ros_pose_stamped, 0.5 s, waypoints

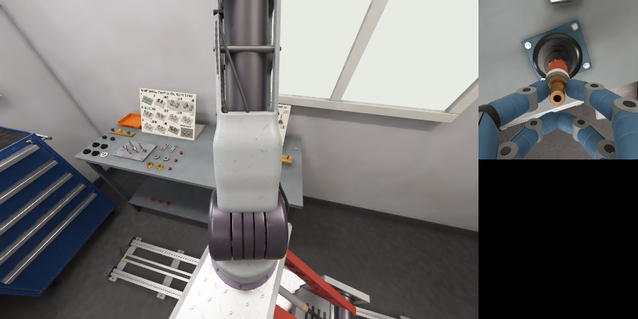R 387 -406 1011, 0 0 -100, -99 16 0, 12, tips 18 -14 146, 18 14 146, -18 4 146, -18 -6 146. Base. Camera 160 117 1518, 28 -63 -72, -91 -41 0
pose: {position: {x: 0.3870, y: -0.4062, z: 1.0113}, orientation: {x: 0.647, y: -0.762, z: 0.002, w: 0.002}}
gripper: {position: 0.0123}
thumb: {thumb_x: 0.0181, thumb_y: -0.0143, thumb_z: 0.1460}
index: {index_x: 0.0184, index_y: 0.0140, index_z: 0.1456}
middle: {middle_x: -0.0184, middle_y: 0.0040, middle_z: 0.1457}
ring: {ring_x: -0.0184, ring_y: -0.0061, ring_z: 0.1457}
base: {forward: 0.0000, left: 0.0000, turn_left: 0.000}

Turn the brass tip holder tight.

pose: {position: {x: 0.3992, y: -0.4146, z: 1.0115}, orientation: {x: 0.308, y: -0.951, z: 0.003, w: 0.000}}
gripper: {position: 0.0000}
thumb: {thumb_x: 0.0185, thumb_y: 0.0025, thumb_z: 0.1383}
index: {index_x: 0.0184, index_y: -0.0079, index_z: 0.1348}
middle: {middle_x: -0.0184, middle_y: -0.0182, middle_z: 0.1324}
ring: {ring_x: -0.0184, ring_y: 0.0161, ring_z: 0.1325}
